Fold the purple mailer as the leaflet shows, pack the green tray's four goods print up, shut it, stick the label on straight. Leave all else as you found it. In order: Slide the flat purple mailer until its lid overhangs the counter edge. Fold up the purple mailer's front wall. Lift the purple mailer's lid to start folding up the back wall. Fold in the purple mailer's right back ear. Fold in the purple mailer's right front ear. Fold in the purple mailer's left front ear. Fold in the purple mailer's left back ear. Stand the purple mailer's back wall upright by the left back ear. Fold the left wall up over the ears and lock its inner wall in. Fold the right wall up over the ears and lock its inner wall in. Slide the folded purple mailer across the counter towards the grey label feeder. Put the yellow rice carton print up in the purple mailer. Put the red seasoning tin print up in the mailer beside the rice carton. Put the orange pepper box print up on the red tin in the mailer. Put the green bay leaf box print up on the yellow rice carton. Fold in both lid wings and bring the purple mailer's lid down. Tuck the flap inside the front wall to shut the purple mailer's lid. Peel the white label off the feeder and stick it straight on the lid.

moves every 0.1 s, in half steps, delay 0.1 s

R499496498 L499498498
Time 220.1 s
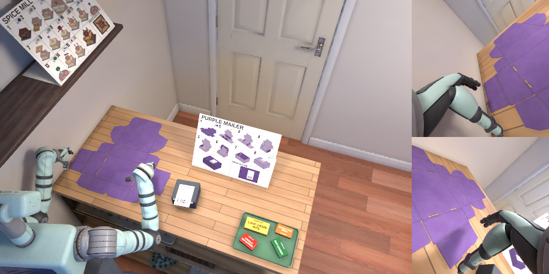C552 R425858465500600500506500600081t513490603i518589604m503590605e431863388 L319857488500600500495500400081t513510603i518411604m503410605e303858410

hold
L496496497
R496496497 L496496497
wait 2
R493492499502498499500 L500492496502502499500
R470466506510494502500 L512470488510508497500e486504503
R442438513519488502500 L525446479520514495500e470504508
R430426517521484503500 L524434477523516493500e461502512
R428424518521484503500 L516428479523516493500e456496519
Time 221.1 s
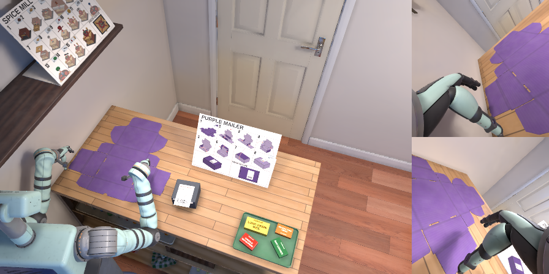C552 R418851467499600508501493600081t513490603i518589604m503590605e430862392 L323851486502600508489508401081t513510603i518411604m503410605e300859410

R430426517523484502500 L508426480523518493500e449490527
R430426517524484504500 L499426485521518494500e441484534
R430426517522484505500 L490424489521518494500e434476537
R430426517522484505500 L483424493521518494500e425470537
R430428517524484504500 L478426495521516494500e419464535
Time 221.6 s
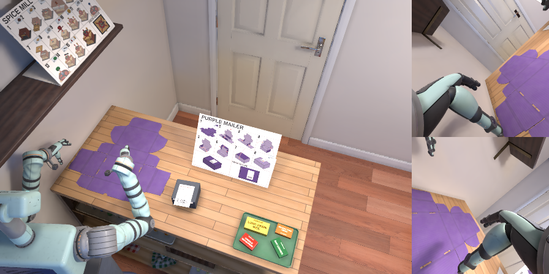C552 R399831473493596528486471595081t513490603i518589604m503590605e423857404 L325831483510595528474530408081t513510603i518411604m503410605e285856418

R496496497500500500500 L496498497500500500500
R519528493 L493500499
hold
hold
hold
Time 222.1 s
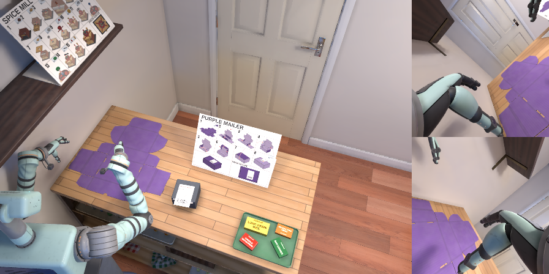C552 R395827474492594532483467593081t513490603i518589604m503590605e422856407 L325827482513594531472534410081t513510603i518411604m503410605e281854419

hold
B499499500
B497495501
B494490503
B491485504
B488481505
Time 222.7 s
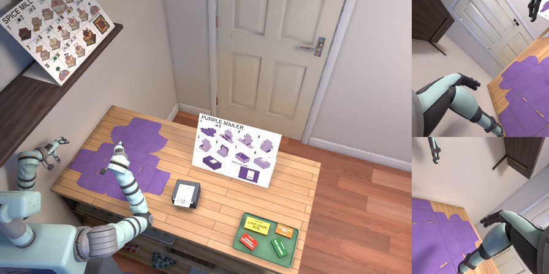C552 R395827474492595532483467593081t513490603i518589604m503590605e424856405 L325828482513594531472533410081t513510603i518411604m503410605e283854418

B485476506
B482472508
B479468509
B477464510
B475460511
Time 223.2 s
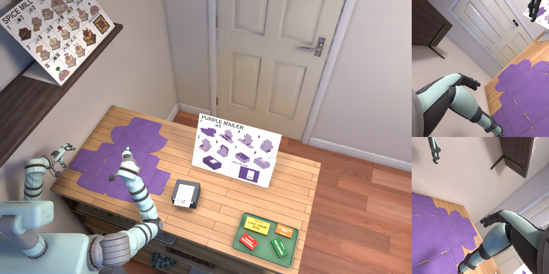C552 R406827465491594531480467592081t513490603i518589604m503590605e436856398 L336828471512594531475533409081t513510603i518411604m503410605e295854406

B473456512
B471453513
B469450514
B467448514
B466446515
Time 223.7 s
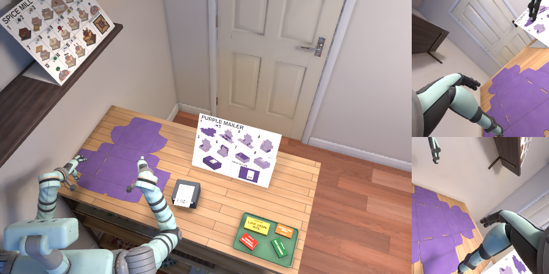C552 R423827453490594531476467592081t513490603i518589604m503590605e458856386 L352828456511594532478533408081t513510603i518411604m503410605e317854387

B465443516
B464441516
B463440516
B462440517
B462440517
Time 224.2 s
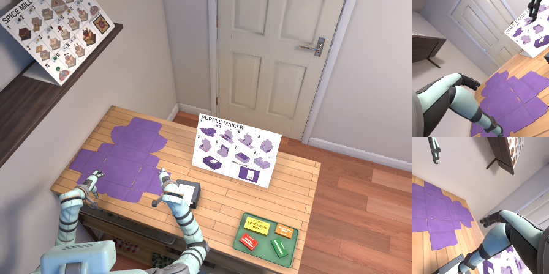C552 R448827437488594530471467590081t513490603i518589604m503590605e488856372 L377828435509594532484533407081t513510603i518411604m503410605e347854365

B462439517
B462439517
B463439517
B464441516
B464442516
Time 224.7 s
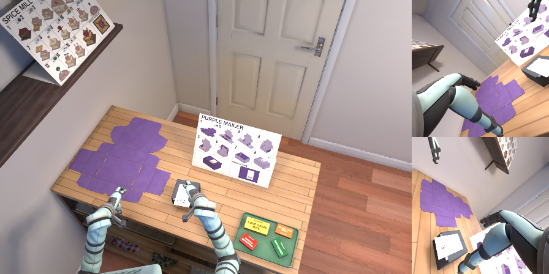C552 R476827421486594529465467588081t513490603i518589604m503590605e519856359 L405828415506594533490534406081t513510603i518411604m503410605e379854343

B465444515
B467447515
B468449514
B469451513
B471454513
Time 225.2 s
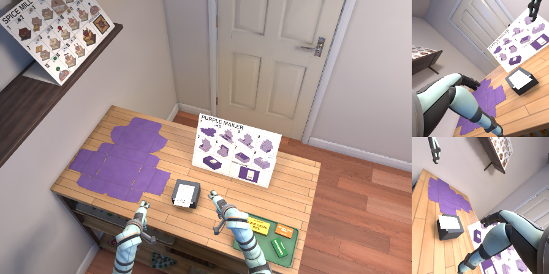C552 R503827408484594529460467585081t513490603i518589604m503590605e549856349 L433827398504594533496534406081t513510603i518411604m503410605e410854325

B474458512
B476461510
B478465509
B481469509
B484474508
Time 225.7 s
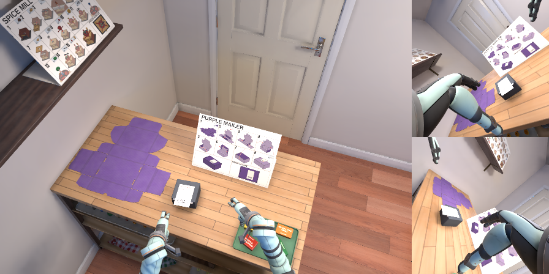C552 R526827399482594528456467583081t513490603i518589604m503590605e572856343 L456827385503594533500533406081t513510603i518411604m503410605e434854312

B486478506
B489483505
B492488504
B495492502
hold
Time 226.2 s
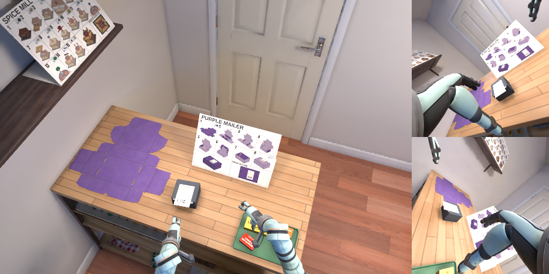C552 R535827396482594527454467582081t513490603i518589604m503590605e582856341 L466827380502594534503534406081t513510603i518411604m503410605e446854307

B498497501
B496491504
B494484508
B492477511
B489470514
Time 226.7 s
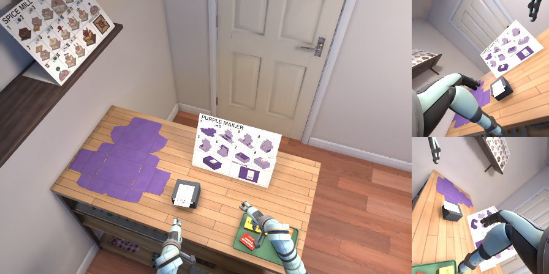C552 R536827395482595527452468582081t513490603i518589604m503590605e587856341 L467828379502594534504533406081t513510603i518411604m503410605e450854305

B487463516
B485458519
B483453522
B482448524
B481444525
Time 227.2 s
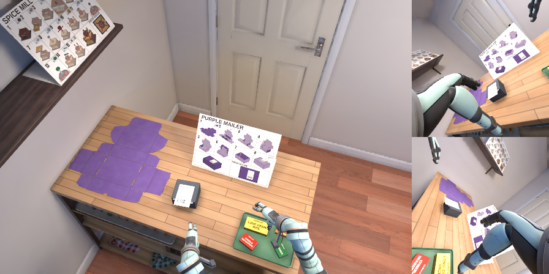C552 R552827394480594526447467578081t513490603i518589604m503590605e604856344 L484828373499594534510533406081t513510603i518411604m503410605e471854299

B479441527
B478438528
B478436529
B477434530
B477434530
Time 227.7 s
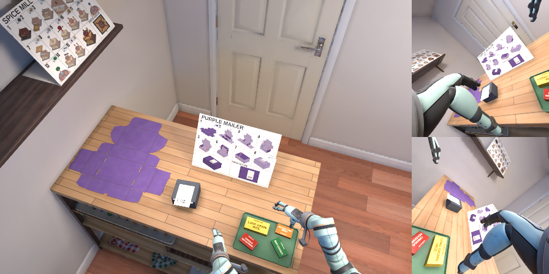C552 R571827395477594524440467573081t513490603i518589604m503590605e631856351 L506827368496594533519534408081t513510603i518411604m503410605e503854292

B478435530
B478436529
B478437528
B479440527
B480443526
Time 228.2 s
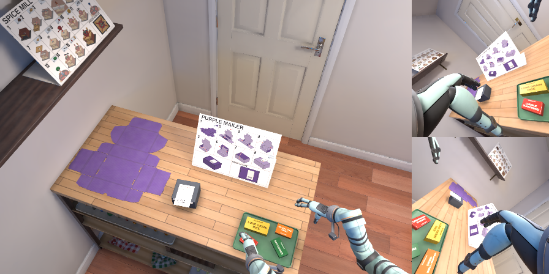C552 R597827400474594521431467565081t513490603i518589604m503590605e659856362 L536828365492594533531533411081t513510603i518411604m503410605e538854289

B482447524
B483452522
B485457520
B487463517
B489469514
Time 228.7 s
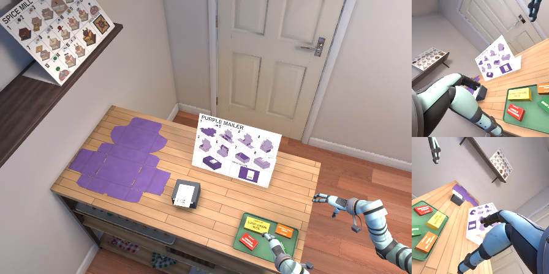C552 R615827405473594518426467558081t513490603i518589604m503590605e680856373 L557827365489594532539533414081t513510603i518411604m503410605e566854289

B491476511
B493482509
B496489505
B498496502
B499498502
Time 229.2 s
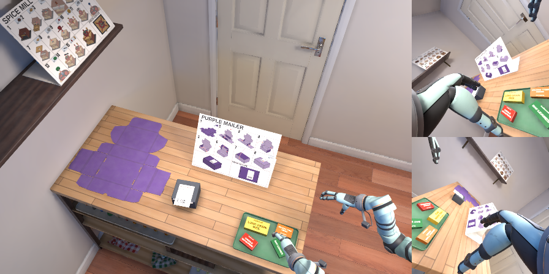C552 R623827408472594517423467555081t513490603i518589604m503590605e688856378 L567827365487594531542534416081t513510603i518411604m503410605e579854290

B499495504
B499491506
B498487509
B497482512
B497479514
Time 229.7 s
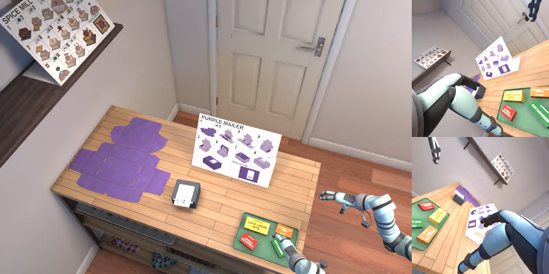C552 R622827408472595517422467554081t513490603i518589604m503590605e690856381 L567828364487594531544533417081t513510603i518411604m503410605e582854290

B497476517
B496472520
B495468522
B495465524
B495461527
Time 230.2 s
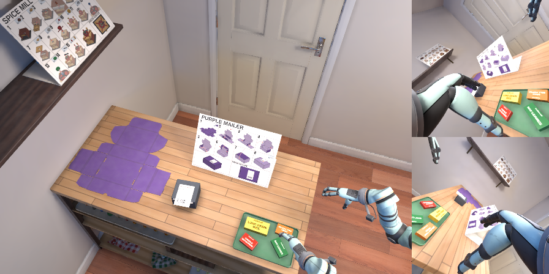C552 R626827413471595515419467548081t513490603i518589604m503590605e696856390 L574828365485594530550533420081t513510603i518411604m503410605e594854292

B494458529
B493455531
B493452533
B493449535
B493447537
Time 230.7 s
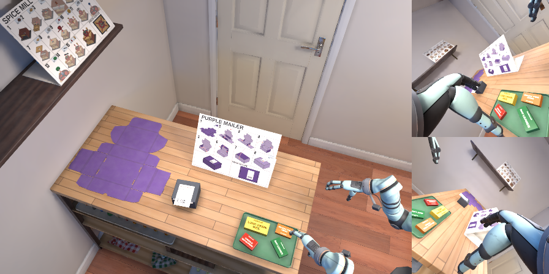C552 R632827422469594511414467538081t513490603i518589604m503590605e703856407 L586828368482594528558534426081t513510603i518411604m503410605e614854298

B493444539
B493442541
B492439542
B492437543
B492435545
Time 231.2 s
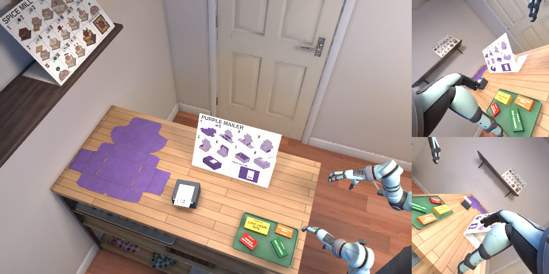C552 R637827434468595506409467525081t513490603i518589604m503590605e710856430 L600828374478594525569533436081t513510603i518411604m503410605e639854308

B492433546
B492432547
B491431548
B491430549
B492429550
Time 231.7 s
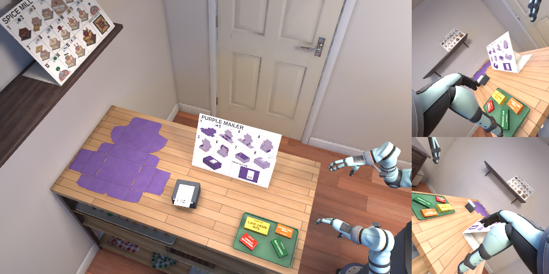C552 R642827449467594500406467508081t513490603i518589604m503590605e714856458 L616828383473594520580533450081t513510603i518411604m503410605e665854326

B492428550
B491427550
B491427551
B491427551
B491427550
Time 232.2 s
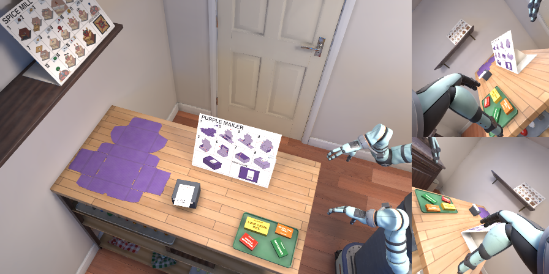C552 R643827464468594495406467491081t513490603i518589604m503590605e711856489 L629828395470594515587533464081t513510603i518411604m503410605e690854349

B491427550
B491427550
B491428550
B492429549
B492430548
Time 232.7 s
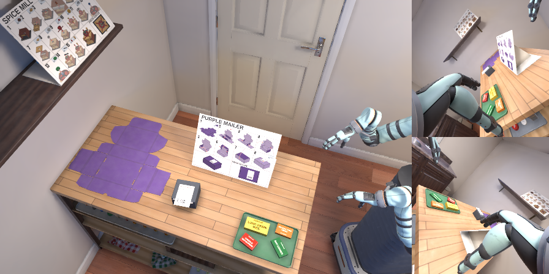C552 R641827483470594488410467471081t513490603i518589604m503590605e704856519 L642827412467594509593534484081t513510603i518411604m503410605e710854378

B492431548
B492433547
B492435545
B492437544
B492439542
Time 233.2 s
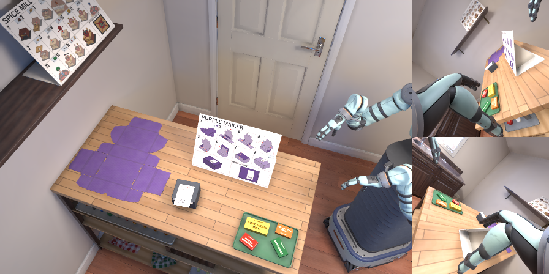C552 R636827497472594483416467456081t513490603i518589604m503590605e691856545 L649827427467594503594533500081t513510603i518411604m503410605e723854407

B492441541
B492443539
B493445538
B493449536
B493451534
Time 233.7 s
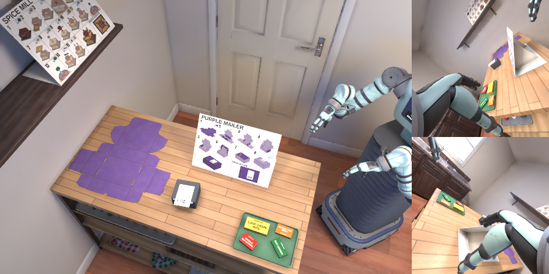C552 R629827510476594478425467442081t513490603i518589604m503590605e676856565 L654827444466594497593534516081t513510603i518411604m503410605e730854434

B494454532
B495457530
B495461527
B495464525
B495467523
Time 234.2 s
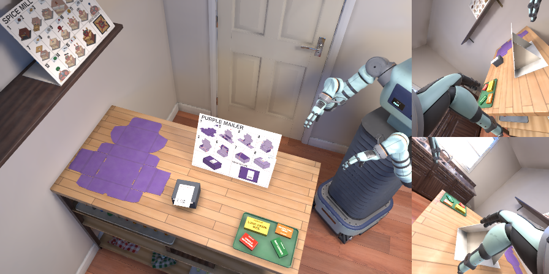C552 R623827518478594475432467434081t513490603i518589604m503590605e663856578 L655827455467594493590533526081t513510603i518411604m503410605e732854455

B495471520
B496474518
B497478515
B497482513
B497486510
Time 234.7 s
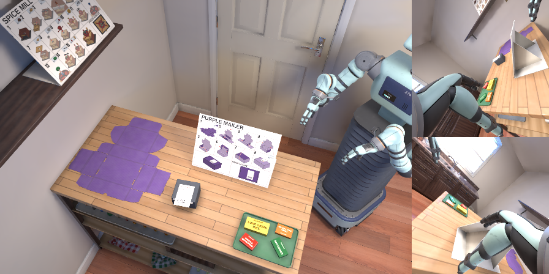C552 R618827523480594474438467429081t513490603i518589604m503590605e654856586 L656827463468594490588534534081t513510603i518411604m503410605e732854469

B498489507
B499493505
hold
hold
hold
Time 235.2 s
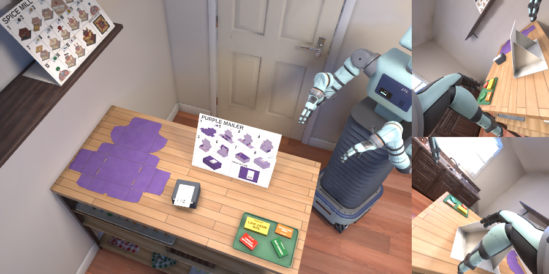C552 R617827525481594473440467427081t513490603i518589604m503590605e651856589 L656827466468594490587533536081t513510603i518411604m503410605e732854473

R508472485497494504500 L516472483497506504500e513484462
R510450475495488507500 L528448471495512507500e519472439
R512442470493484508500 L532440466495514509500e514472451
R513442467493484508500 L531440464495514509500
R512442470492484506500 L530440465495512509500
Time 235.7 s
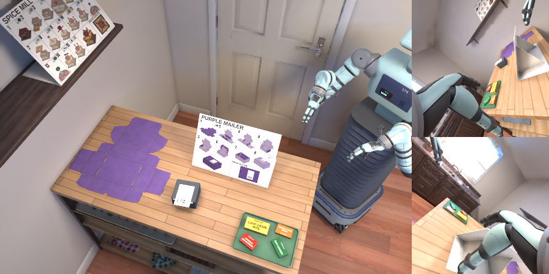C552 R618819519480593469447462424081t513490603i518589604m503590605e647851584 L660819460463592490588538529081t513510603i518411604m503410605e734850464

R511446472492486506500 L527446469495512509500
R508466485496492504500 L518464482
L509486496498502501500
R501496502498500501500
hold
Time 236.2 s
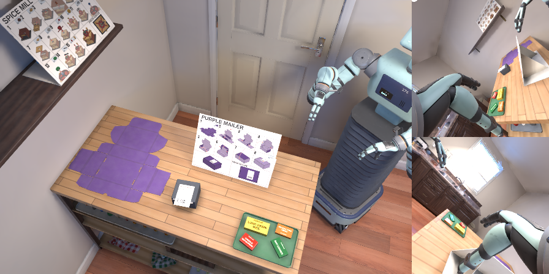C552 R620808513479590462456457421081t513490603i518589604m503590605e643845579 L666808453457590490588544520081t513510603i518411604m503410605e736844457

L501498502
hold
hold
R504496503
R504494504 L504496503
hold
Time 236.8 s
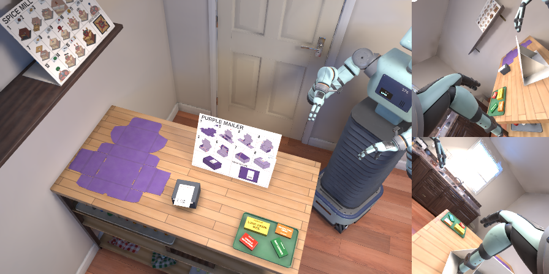C552 R620808513479590462456456421081t513490603i518589604m503590605e643845579 L665808453457590490588544520081t513510603i518411604m503410605e736844457

hold
hold
B500499501
B501496502
B502491503
L498496505 B504487504
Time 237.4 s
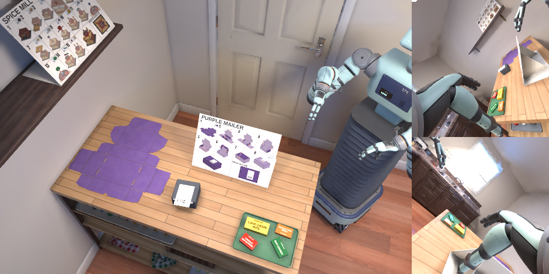C552 R620808513479590462457456421081t513490603i518589604m503590605e642845579 L666808453457590490588544520081t513510603i518411604m503410605e736844458

B505483505
B506478507
B507474509
B508470510
B510466511
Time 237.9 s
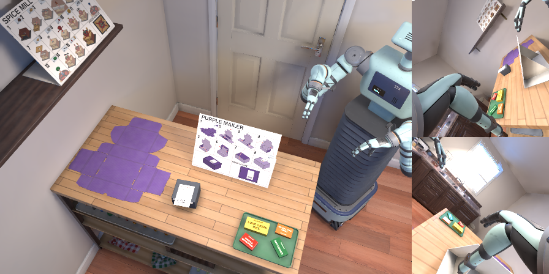C552 R612808517480590461459456420081t513490603i518589604m503590605e633845584 L659808458458590489587544523081t513510603i518411604m503410605e730844464

B511462513
B512459514
B513456515
B514452516
B514449518
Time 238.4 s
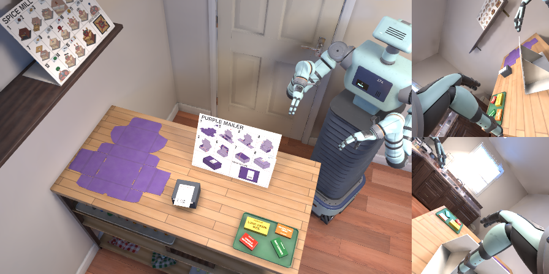C552 R597808524482590460463456418081t513490603i518589604m503590605e614845591 L646808467458590487586544527081t513510603i518411604m503410605e716844477

B515446519
B516443519
B517441520
B518438521
B519437521
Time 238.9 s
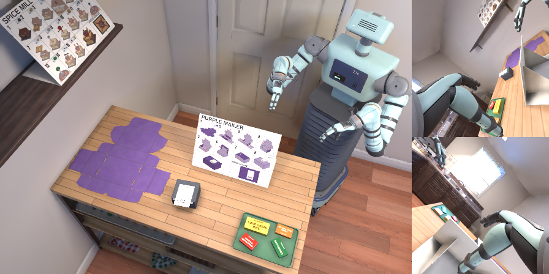C552 R576808531484590459468456416081t513490603i518589604m503590605e586845601 L630808478459590484584544533081t513510603i518411604m503410605e697844494

B520435522
B520433523
B520432523
B520432523
B520430524
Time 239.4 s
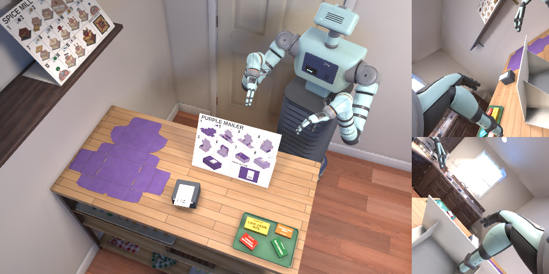C552 R545808540488590458476456413081t513490603i518589604m503590605e552845609 L603808492461590480580544540081t513510603i518411604m503410605e671844512

B520430524
B521430524
B521430524
B520431523
B520431523
